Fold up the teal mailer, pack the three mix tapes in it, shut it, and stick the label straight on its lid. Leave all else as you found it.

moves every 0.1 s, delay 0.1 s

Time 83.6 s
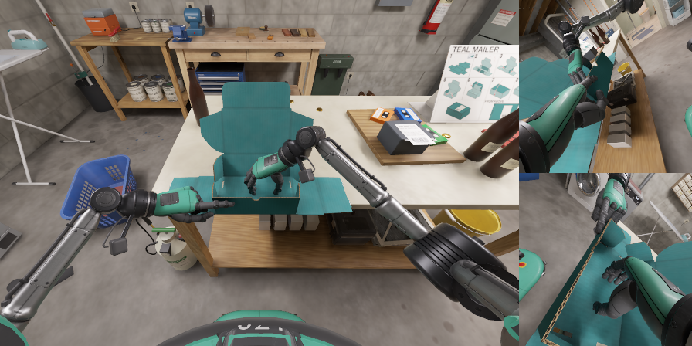C548 R504616338499600501400499504051t515513624i521579625m504579625r487580621l472582609e580584277 L461618315533594511412534468000t532417588i528357598m506460564r490462559l479463554e400591226 E500545

L495500495i496497496
L495501493499500502500i497499499
Rt500504500m500502501 L494501491499500502500i500501502
Rt500505500 L491501491499500502500i502502503
Rm500501501 L482501492499502503500
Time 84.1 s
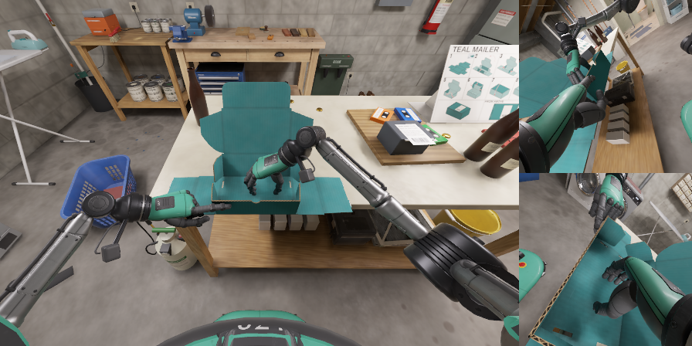C548 R504616338499600500400499504051t515513624i521579626m504580625r487580621l472582609e580584277 L458619311530595511411532468000t532417588i525355595m506460564r490462559l479463554e399590223 E500545

L470500494498504505500
L459497498497505506500
Rt500505500i499501500 L451492504497505507500
Rt500506500 L451491511497504507500
L457492519498503506500
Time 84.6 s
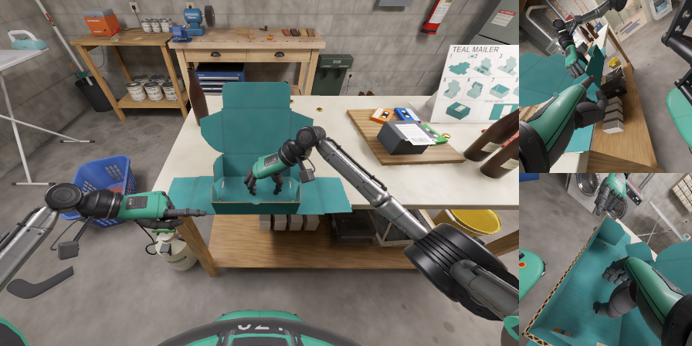C548 R504616338499600500400499504051t515513624i521579626m504580625r487580621l472582609e580584277 L439617309522597506406522473000t532417588i527356597m506460564r490462559l479463554e392583222 E500545

L469496532498500505500
Ri500501500m500500501 L481500546499496504500
L489502554499494503500
Rt500507499 L493503557499494502500
L498505557500494502500
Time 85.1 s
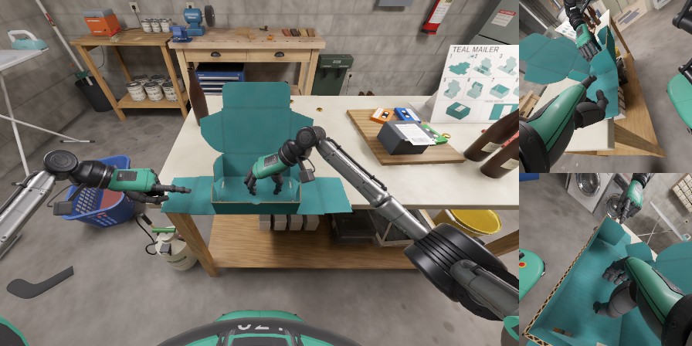C548 R504616338499600501400499504051t515513625i521579625m504580625r487580621l472582609e580584277 L427616329515599504406515470000t532417588i527356597m506460564r490462559l479463554e389580239 E500545

L504507556501495502500
L510507555501497501500
Rt500507500m499500500 L514507553501498500500
L521508544501501499500
L529509531502504498500
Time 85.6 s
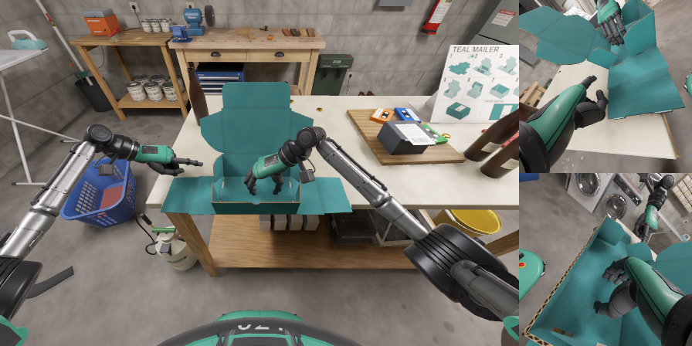C548 R504616338499600501400499504050t515515624i521579625m504580625r487580621l472582609e580584277 L431619356514599504408515465000t532417588i527356597m506460564r490462559l479463554e399580264 E500545

L535507519502508498500
L536506511502511498500
Rt501506500i501501500m500499501 L534503507501513498500
Rt501505500 L530500506500515498500
L523492502500514500500
